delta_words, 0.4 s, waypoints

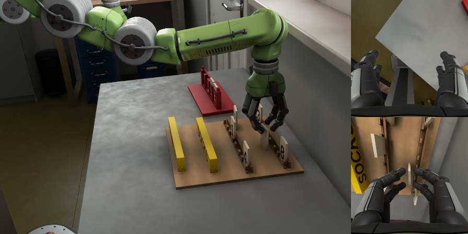R 193 508 889, 1 100 0, 97 -1 23, 15, tips 19 -15 147, 18 16 147, -18 15 147, -18 -16 147. L -236 416 1324, 0 100 0, 78 0 -62, 126, tips 18 74 147, 18 -74 147, -18 -74 147, -18 74 147. Base. Camera 1389, -4 47 88, 100 8 0

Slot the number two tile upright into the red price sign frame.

R right 1 down 7 tipaway 0 close 15t500509500i500492500m500490500r500508500 L right 0 tipaway 0 B500500500
